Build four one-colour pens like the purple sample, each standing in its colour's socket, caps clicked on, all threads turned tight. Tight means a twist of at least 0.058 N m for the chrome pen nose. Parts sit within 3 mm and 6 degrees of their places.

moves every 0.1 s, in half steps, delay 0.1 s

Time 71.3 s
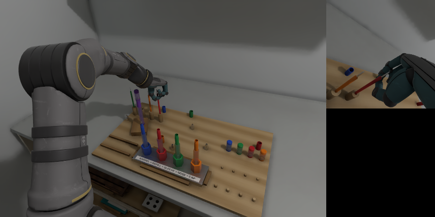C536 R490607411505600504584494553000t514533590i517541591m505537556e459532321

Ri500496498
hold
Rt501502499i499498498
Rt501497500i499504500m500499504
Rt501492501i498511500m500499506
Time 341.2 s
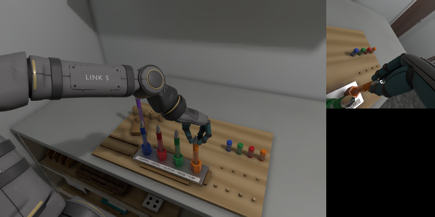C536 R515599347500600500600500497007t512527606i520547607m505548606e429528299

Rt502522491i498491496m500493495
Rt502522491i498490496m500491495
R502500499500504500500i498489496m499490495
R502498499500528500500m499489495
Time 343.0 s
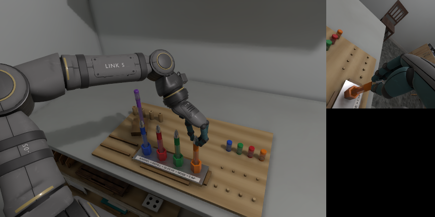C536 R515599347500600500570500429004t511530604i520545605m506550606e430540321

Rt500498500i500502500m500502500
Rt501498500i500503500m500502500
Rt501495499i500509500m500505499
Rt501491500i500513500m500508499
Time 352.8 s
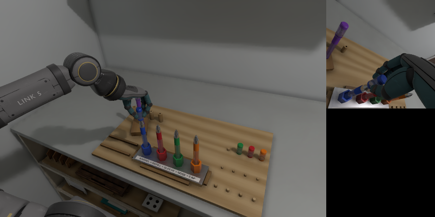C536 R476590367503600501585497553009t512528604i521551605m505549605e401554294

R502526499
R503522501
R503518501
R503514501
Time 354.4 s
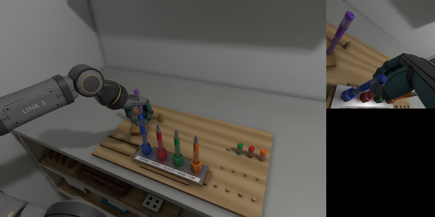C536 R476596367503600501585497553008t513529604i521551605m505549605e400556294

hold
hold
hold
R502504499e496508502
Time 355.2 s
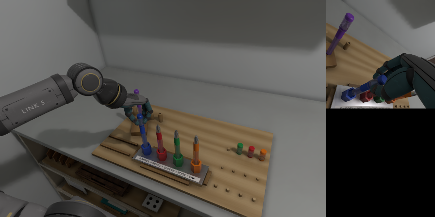C536 R476596367503600501585497553009t512528604i520551605m504549605e399557294

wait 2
Rt501507498i499496499m500497499
Rt500501500i500500501m500499500
Rt500499500i500501500m500501500
Rt500498500i500501500m500502500
Ri500502499m500503499
Rt500498500i500503500m500503500
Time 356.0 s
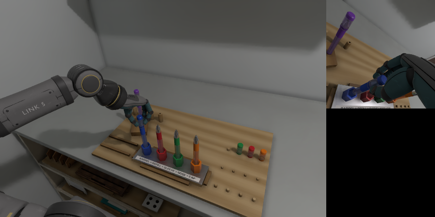C536 R476596367503600501585497553013t512526604i521552605m504550605e399558294

Rt500494500i500507500m500509500
hold
Rm501506500
hold
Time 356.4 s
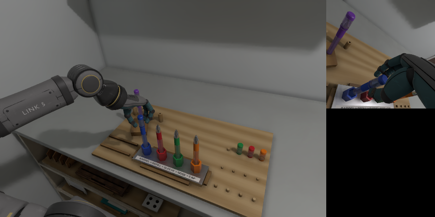C536 R476596366503600501585497553025t512521604i521558605m504558605e399558294

R504490500
R504474498
R510460488e500498500
R520454472e502498499
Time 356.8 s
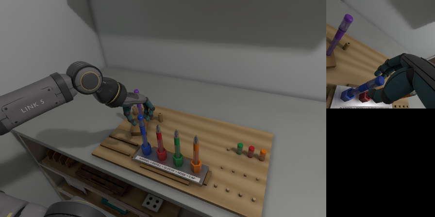C536 R476592366503600501585497553027t512520604i521559605m505559605e399557294

R545456460e511482504
R577466453499500503500e526458516
R606480456e543440532
R620494462497500504500e560430544
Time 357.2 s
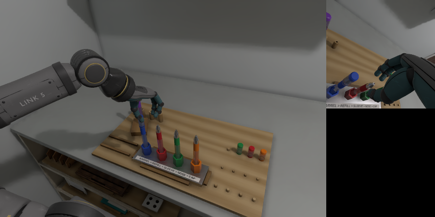C536 R489586358502600501585498553027t512520604i521559605m505559605e404550297

R624506471e575426547
R627516477496500502500e589428547
R625522482498500501500e599430542
R625530487498500501500e612436536
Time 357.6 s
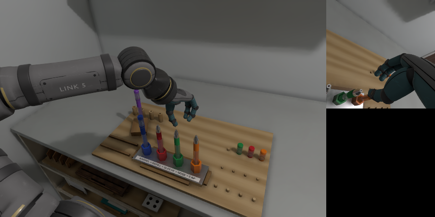C536 R512588353500600499585501553027t512520604i521559605m505559605e420537306

R623536492e620444529
R623542495500500500500e628454523
R620548498e629468521
R616552504e623488530
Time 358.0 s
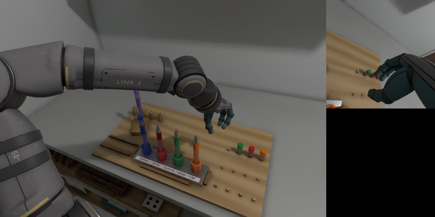C536 R534596351499600498584502554027t512520604i521559605m505559605e443527311

R611560512e613510542
R603570518504500498500e605528548
R588580523e592538550
R566584529e572550554
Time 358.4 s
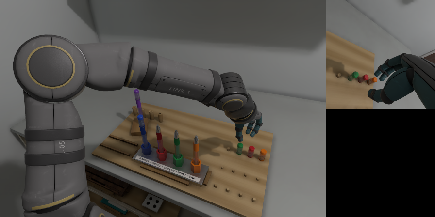C536 R552606353499600499584501554027t512520604i521559605m505559605e459529317

R544576530e546552551
R521560525502500499500e521546543
R508536516e506532530
R502516508
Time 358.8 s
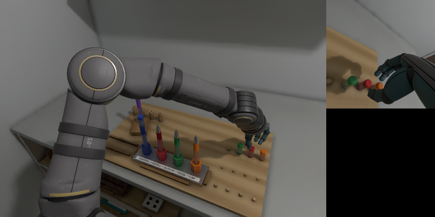C536 R560619358500600499585501553027t512520604i521559605m505559605e469540328

hold
hold
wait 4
R498500501
hold
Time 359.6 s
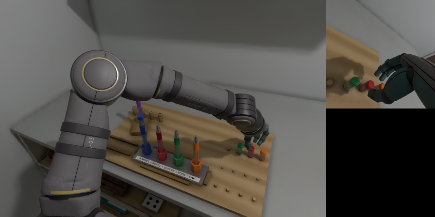C536 R560620358500600500585500553027t512520604i521559605m505559605e469540329

hold
hold
R500518500e500512509
R498536501e501524520
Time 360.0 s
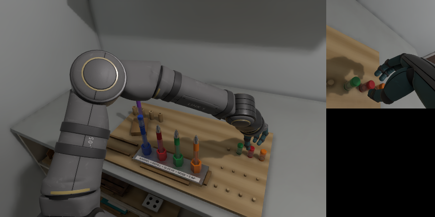C536 R559620359500600500585500553027t512520604i521559605m505559605e469540329

R498546501e500532527
R500542500e500532527
R502528499e500524518
hold
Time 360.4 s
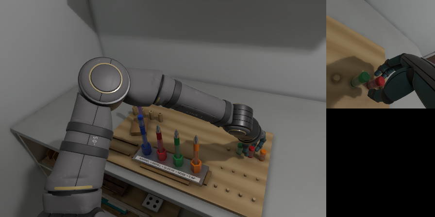C536 R559628359500600500585500553027t512520604i521559605m505559605e469545333

hold
hold
Rt500502500i499497500m500498500
Rt500504500i499495500m500496500
Ri500495500
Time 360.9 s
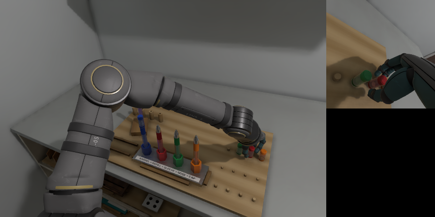C536 R559629359500600500585500553025t512520604i520558605m505559605e469547334

Rt500504500i500495500m500496500
Rt500503500i500495500m500496500
Rt500503500i500495500m500496500
Rt500503501i500494500m500496501
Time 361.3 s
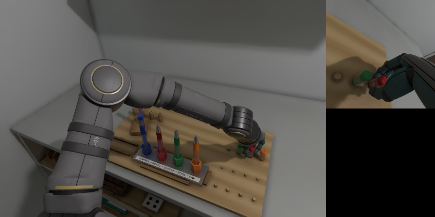C536 R559629359500600500585500553016t512525604i520552606m505554605e469547334

Rt500503500i500494499m500496500
Rt500499500i500500499m500495500
Rt501504499i499497499m500498499
Rt501511497i499494498m500496498
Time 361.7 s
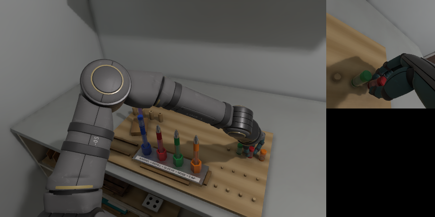C536 R559629359500600500585500553013t512525605i521550605m505550606e469547334

Rt501514496i499492498
R500496500m500496498
R500478500500502500500m500495498
R496454500t502511497i498494498
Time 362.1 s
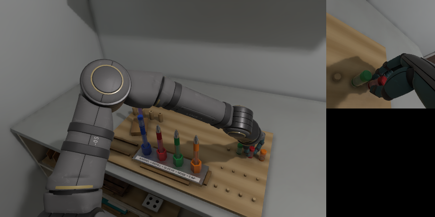C536 R559628359500600500585500553010t512527604i521548605m506551605e469547334

R482426500502506499500m499494497
R464410500502508499500
R442408500502510499500
R422414501500510500500t502513496i498493498
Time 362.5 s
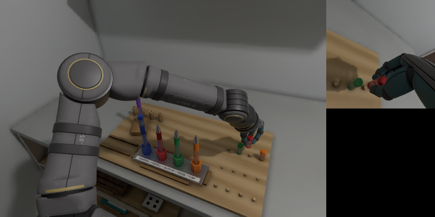C536 R555615359500600501587499550009t512527604i520549605m505550605e463542331

R409424501499510498500t502514495i498492497m500493497
R401432503499510498500t502516495i498491497
R394440504500512500500e380518475
R390448504500512500500e380536475
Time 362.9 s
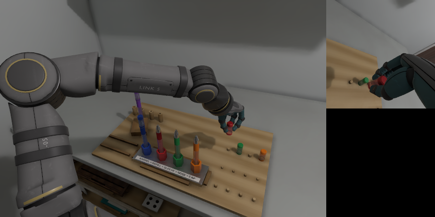C536 R535599359502600501590498543009t512528604i520548606m505550605e438539324

R387454503500512500500e382548470
R385458502500510500500e389554462
R383464503500510500500e398560457
R383468503500510500500e407564453
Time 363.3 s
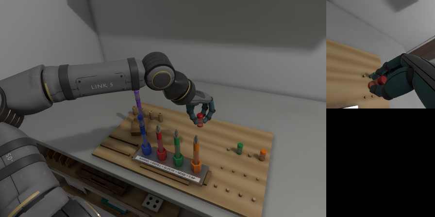C536 R516592359502600502593497537009t512528604i520548606m505550605e421546320

R386476504498510501500e420554444
R392482503498510501500e438532430
R413494501498508501500e458514434
R438502502500506500500e471512452
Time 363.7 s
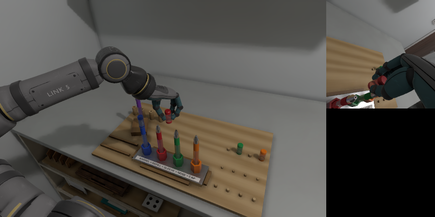C536 R493587360503600501595497531009t512528604i520548606m505550605e404556305

R470506502t501513495i498492497m500494497
R489504501t501510497i498494498m500495498
hold
hold
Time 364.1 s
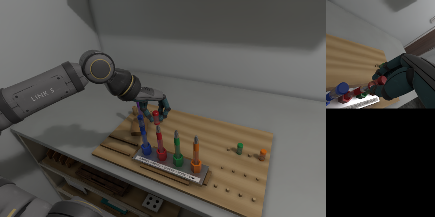C536 R489588360503600501596496529009t512527604i520548606m505550605e402557302

hold
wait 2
R504500503
hold
hold
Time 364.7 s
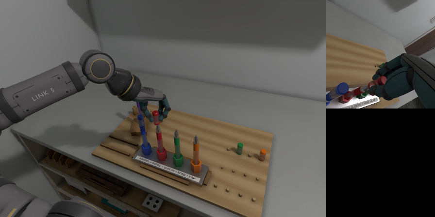C536 R489588360503600501595497530010t512527604i520549606m505550605e402557303

hold
R505508497504500504500t502513496i499492497m500494498
R505518497506500508500t502515495
R505526497m500493497
R504528500502500504500
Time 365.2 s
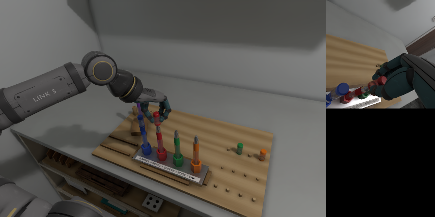C536 R489590360501600503596498530009t512527604i520548606m505550605e402556302

R503526501
R503524501
R502518499
R502514499
